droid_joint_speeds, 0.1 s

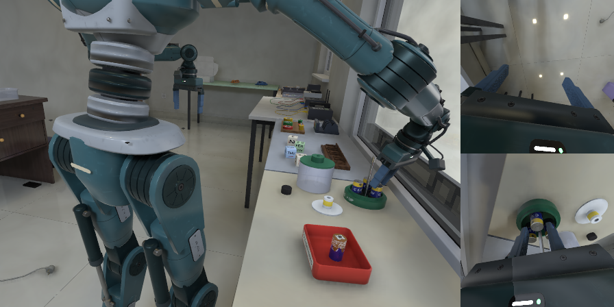R joints 15 55 -18 62 81 -72 -84, 418 -499 71, 14 31 -94, -90 43 1, 36. L joints 46 40 -57 95 58 -94 44, 464 218 168, 0 0 -100, 0 100 0, 110. Torso joints 494. Base. Camera -394 -492 369, 82 48 -33, 52 -85 6

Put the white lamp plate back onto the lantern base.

[-0.25, 0.42, 0.25, 0.69, 0.20, -0.19, 0.44, 0.68, 0.00, 0.00, 0.00, 0.00, 0.00, 0.00, 0.00, 0.00, 0.000, 0.000, 0.000, 0.00]
